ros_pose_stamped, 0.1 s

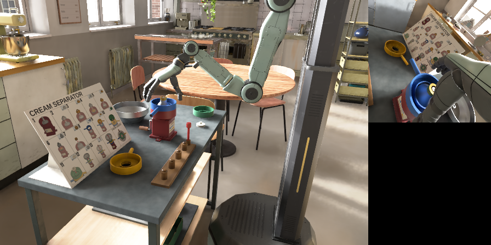R 529 153 193, 3 6 -100, 77 64 6, 115, tips 19 -23 141, 27 136 143, 5 136 144, -16 136 139. Base. Camera 64 1337 599, 27 -88 -38, -95 -30 3
pose: {position: {x: 0.5287, y: 0.1527, z: 0.1935}, orientation: {x: 0.424, y: 0.905, z: 0.034, w: 0.002}}
gripper: {position: 0.1152}
thumb: {thumb_x: 0.0192, thumb_y: -0.0232, thumb_z: 0.1414}
index: {index_x: 0.0272, index_y: 0.1356, index_z: 0.1431}
middle: {middle_x: 0.0050, middle_y: 0.1355, middle_z: 0.1440}
ring: {ring_x: -0.0161, ring_y: 0.1362, ring_z: 0.1395}
base: {forward: 0.0000, left: 0.0000, turn_left: 0.000}

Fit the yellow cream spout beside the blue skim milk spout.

pose: {position: {x: 0.5291, y: 0.1607, z: 0.2254}, orientation: {x: 0.424, y: 0.905, z: 0.033, w: 0.001}}
thumb: {thumb_x: 0.0192, thumb_y: -0.0235, thumb_z: 0.1412}
index: {index_x: 0.0272, index_y: 0.1355, index_z: 0.1432}
middle: {middle_x: 0.0051, middle_y: 0.1351, middle_z: 0.1441}
ring: {ring_x: -0.0160, ring_y: 0.1363, ring_z: 0.1394}
base: {forward: 0.0001, left: 0.0000, turn_left: 0.000}
